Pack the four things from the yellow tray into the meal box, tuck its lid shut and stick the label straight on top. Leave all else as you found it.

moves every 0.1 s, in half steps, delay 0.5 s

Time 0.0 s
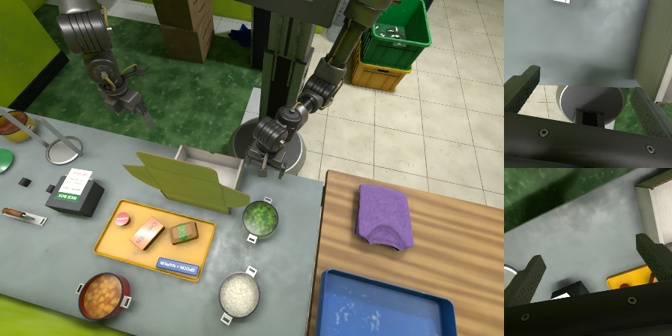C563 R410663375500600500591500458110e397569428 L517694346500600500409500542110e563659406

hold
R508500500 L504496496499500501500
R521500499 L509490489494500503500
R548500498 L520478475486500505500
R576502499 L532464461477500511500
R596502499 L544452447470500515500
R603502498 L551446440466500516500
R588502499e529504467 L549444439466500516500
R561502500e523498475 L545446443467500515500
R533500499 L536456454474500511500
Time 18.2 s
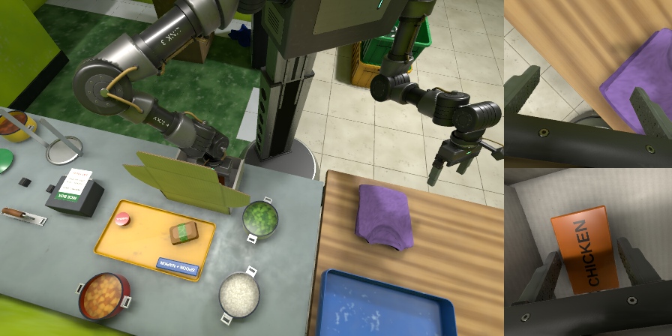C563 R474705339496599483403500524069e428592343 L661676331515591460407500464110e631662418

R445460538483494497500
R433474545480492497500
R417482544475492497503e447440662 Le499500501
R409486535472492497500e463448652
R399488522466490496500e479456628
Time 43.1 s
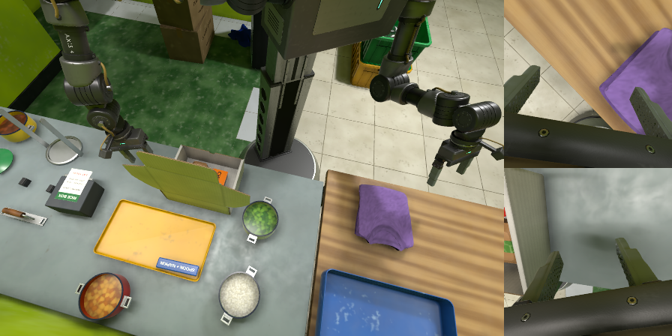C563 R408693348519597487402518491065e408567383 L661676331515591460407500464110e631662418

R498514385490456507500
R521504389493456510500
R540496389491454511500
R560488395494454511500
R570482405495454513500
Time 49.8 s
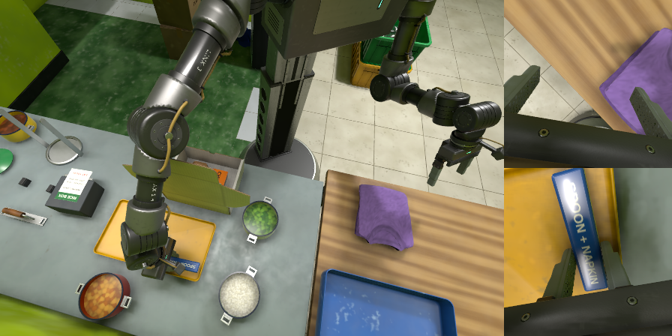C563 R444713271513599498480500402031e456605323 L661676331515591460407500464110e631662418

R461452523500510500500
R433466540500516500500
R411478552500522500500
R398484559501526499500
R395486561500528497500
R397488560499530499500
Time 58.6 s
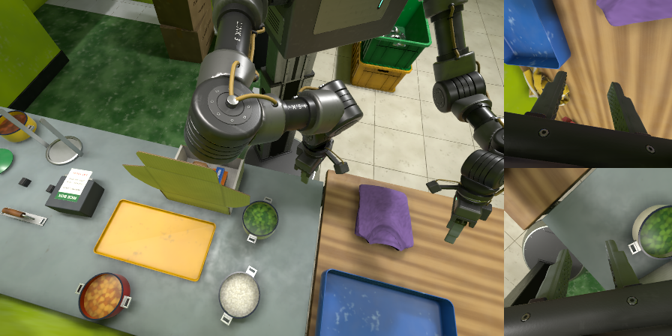C563 R548665327511599492436501423042e491575305 L644672286505586450567535566051e657632381

L484476512510548487500e526430469
L487476515512548489500e544410471
L491476520513552488500e546400473
L490476524512556489500e532414478
L490472524512558489500e522420482
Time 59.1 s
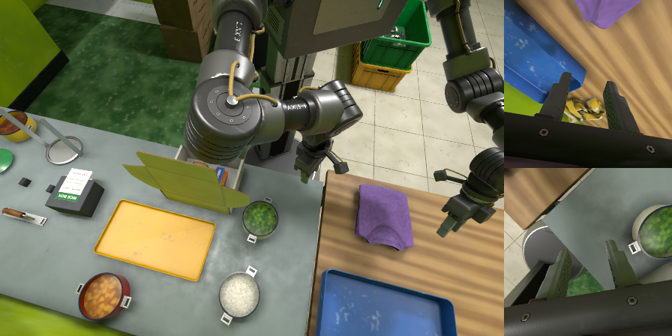C563 R548665327511599492436501423042e491575305 L638666287498591460596513526040e656620371

L491472525511558492500e516426485
L492470527510558493500e513432488
L491470528510558493500e509438492
L489468529509558495500e507440493
L491466531509558495500e504440493
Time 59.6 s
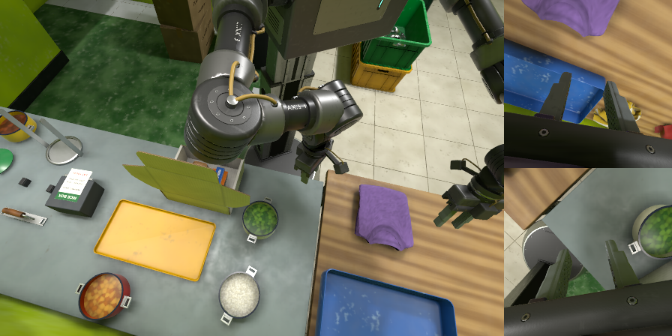C563 R548665327511599492436501423042e491575305 L635660291492595470598503483040e665599365

L492464532507560496500e507434496
L494462534504558496500e511430497
L495462535504552496500e510436504
L497468531502542496500e513446505
L497476523500530497500e508456506
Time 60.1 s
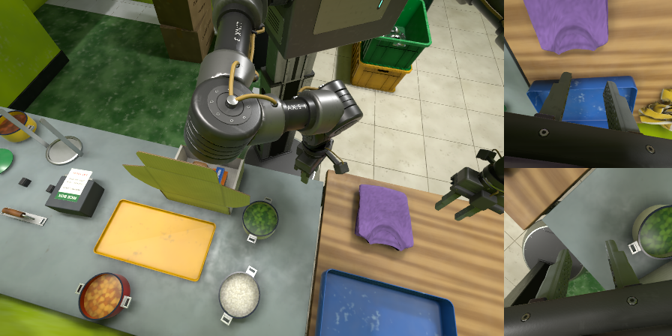C563 R548665327511599492436501424042e491575305 L632653298487598483578500438040e667584363

L500486514501518499500
hold
hold
L500500500500500500500
hold
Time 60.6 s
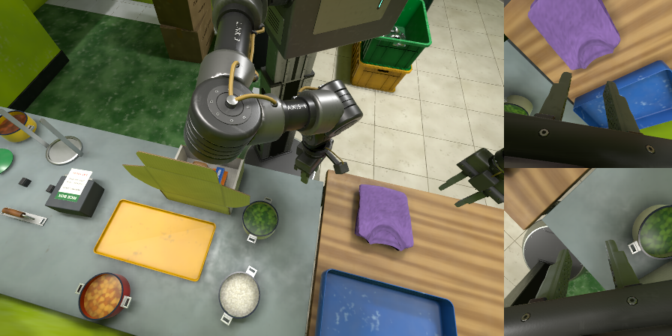C563 R548665327511599492436501424042e491575305 L631644306486599492545500411040e670569364

B499500501
B491500510
B475499526
R500498506 B459498544
R503494514 L501492516 B449497556
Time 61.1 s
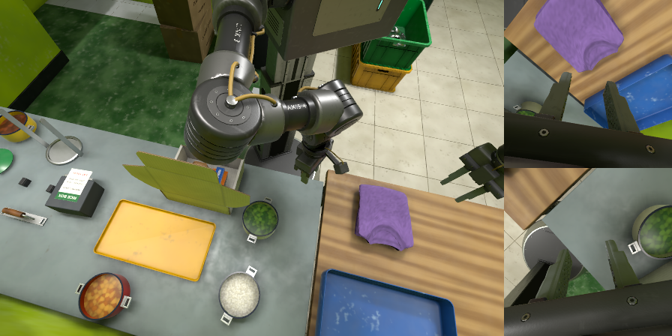C563 R548665327511599492436501423042e491575305 L631643307486599494540500408040e670568364

B449497555
B454498548
B468499532
R498508483
R499512476 L499514473 B499500496
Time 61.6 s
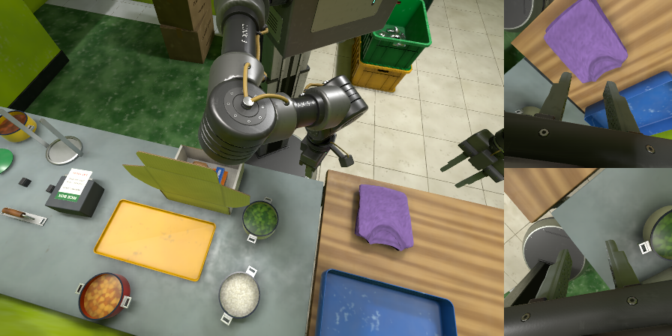C563 R554666338512599494443502418042e500575312 L639644326486599493549501413040e672568389

L505512479 B502500481
B501500469
L494492511 B500500459
B500500450
R493498504 B499500440
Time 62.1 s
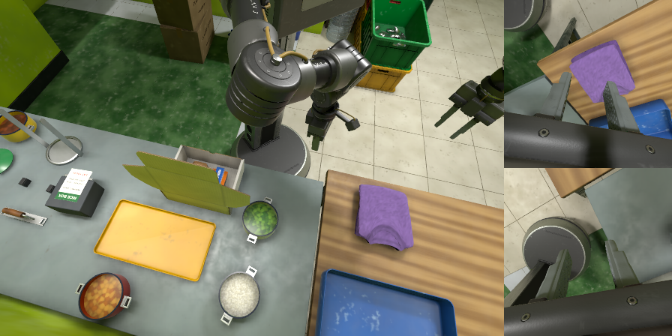C563 R557665353513599494452501412042e507575319 L643643350487599491557500418040e670568413

R497502494 L499502493 B500500432
B500500427
B501500422
R498498504 L498498504 B500500418
L494496506 B500500416
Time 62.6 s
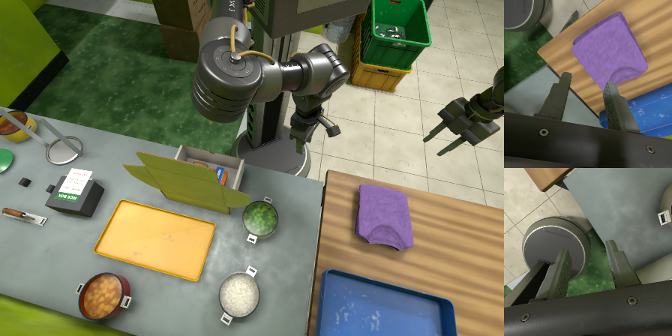C563 R543664353512599492441501419042e492575324 L627643338486599492546500411040e664568399

B500500417
B500500417
B500500421
L503500500 B500500426
B500500433
